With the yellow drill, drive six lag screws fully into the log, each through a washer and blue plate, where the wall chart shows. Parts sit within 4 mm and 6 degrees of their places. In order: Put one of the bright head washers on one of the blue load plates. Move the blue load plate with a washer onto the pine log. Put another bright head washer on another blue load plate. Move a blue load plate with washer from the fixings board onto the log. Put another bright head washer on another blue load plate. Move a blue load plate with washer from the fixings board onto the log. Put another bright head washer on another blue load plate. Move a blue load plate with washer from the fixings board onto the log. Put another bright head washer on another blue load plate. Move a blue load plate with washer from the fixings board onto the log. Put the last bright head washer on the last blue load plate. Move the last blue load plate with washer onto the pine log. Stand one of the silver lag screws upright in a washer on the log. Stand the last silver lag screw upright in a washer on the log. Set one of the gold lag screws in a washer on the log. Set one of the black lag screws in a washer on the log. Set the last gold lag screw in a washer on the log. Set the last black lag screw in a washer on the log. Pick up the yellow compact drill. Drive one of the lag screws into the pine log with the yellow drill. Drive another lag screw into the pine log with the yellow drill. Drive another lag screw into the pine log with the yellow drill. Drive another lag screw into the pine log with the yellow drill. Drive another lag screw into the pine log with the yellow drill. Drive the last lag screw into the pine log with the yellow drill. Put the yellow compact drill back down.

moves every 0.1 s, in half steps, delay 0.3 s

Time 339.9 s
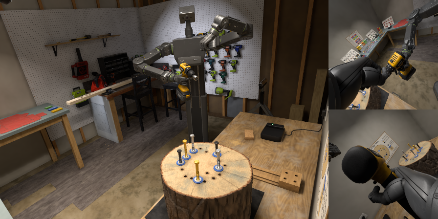C523 R534588595600500497497510401022t530525587i516583603m504537576r492531572l477543570e437567667 L559548582495598517597500526000t529445586i517465554m505466554r492468549l481469546e638528624

B541448559
B542446561
B544445563
B545444564
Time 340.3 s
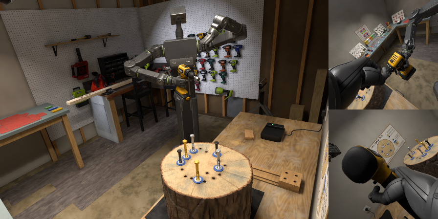C523 R530588581599500515515510402022t530525587i516583603m504537576r492531572l477543570e420567630 L556548573492598516590500543000t529445586i517465554m505466554r492468549l481469546e626528629

B546443565
B546442566
B546442566
B546443565
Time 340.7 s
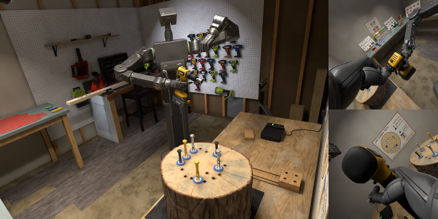C523 R528588568595500531531510405022t530525587i516583603m504537576r492531572l477543570e413567602 L555548565490598515582500558000t529445586i517465554m505466554r492468549l481469546e616528631

B545444564
B544445563
B543446561
B541448559
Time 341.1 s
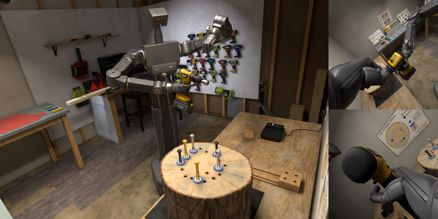C523 R529588550586500551551510415022t530525587i516583603m504537576r492531572l477543570e410567554 L556548553487598512567500574000t529445586i517465554m505466554r492468549l481469546e600528631

B539451556
B537453553
B534456550
B531459546
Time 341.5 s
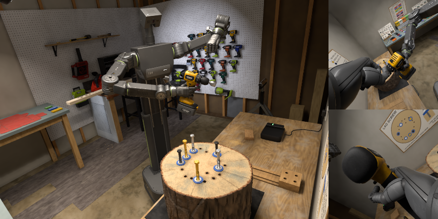C523 R533588538576500565564510424022t530525587i516583603m504537576r492531572l477543570e413567526 L559548545485598510554500584000t529445586i517465554m505466554r492468549l481469546e591528630

B528463542
B526467538
B522470533
B519474528
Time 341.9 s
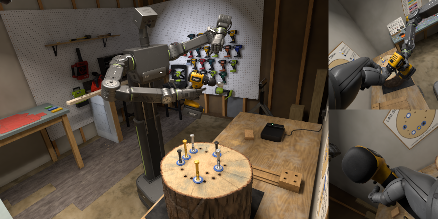C523 R538589526564500577576510436022t530525587i516583603m504537576r492531572l477543570e423567492 L563548537484598507539500592000t529445586i517465554m505466554r492468549l481469546e579528626

B515479523
B512484518
B508489512
B505494507
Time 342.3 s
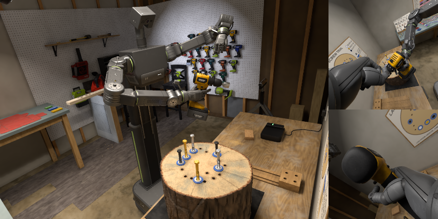C523 R543589519557500582582510444022t530525587i516583603m504537576r492531572l477543570e431567476 L566548533483598506530500595000t529445586i517465554m505466554r492468549l481469546e574528623

hold
hold
hold
hold
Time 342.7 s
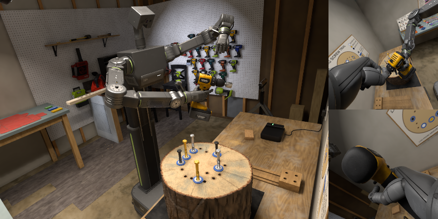C523 R544589517554500584584510446022t530525587i516583603m504537576r492531572l477543570e433567471 L567548532483598505527500596000t529445586i517465554m505466554r492468549l481469546e573528623

hold
hold
hold
hold
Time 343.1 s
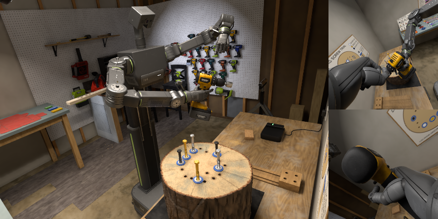C523 R544588518554500584584510446022t530525587i516583603m504537576r492531572l477543570e433567471 L568548533483598505527500596000t529445586i517465554m505466554r492468549l481469546e573528622

hold
R495492510506498506500
R495490514511496513500
R495486514517494523500
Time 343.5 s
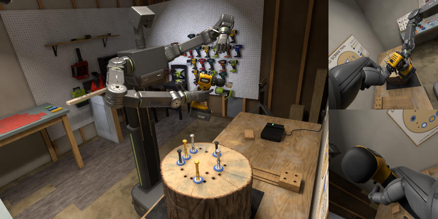C523 R544589518554500584584510446022t530525587i516583603m504537576r492531572l477543570e433567471 L568548532483598505527500596000t529445586i517465554m505466554r492468549l481469546e573528622

R495482512518492531500
R495482510520494535500e510458493
R495484510520496537500e515448491
R498478506520498539500e519438491
